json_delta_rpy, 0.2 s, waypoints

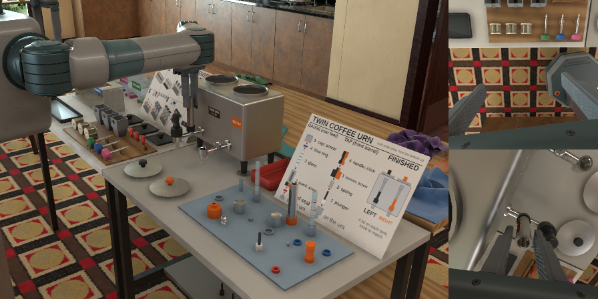R 711 17 224, 1 1 -100, -98 -18 -1, 35. L 420 472 431, 0 0 -100, 0 -100 0, 128. Base. Camera -402 -1267 790, 65 64 -41, 71 -71 1

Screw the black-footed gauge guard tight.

{"right": {"position": {"x": -0.1, "y": 0.7, "z": -0.1}, "rotation": {"roll": 0.0, "pitch": 0.1, "yaw": 37.1}}, "left": {"position": {"x": 0.1, "y": 0.3, "z": -0.1}, "rotation": {"roll": 0.1, "pitch": 0.0, "yaw": 0.0}}}
